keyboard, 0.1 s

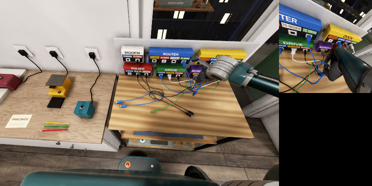R 322 494 405, -12 99 7, 55 1 83, 0, tips 16 42 107, 19 51 108, 7 45 63, -10 43 56, -22 42 51. Base. Head 3 57. Camera 664, 0 84 54, 100 0 0

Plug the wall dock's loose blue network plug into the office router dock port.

-
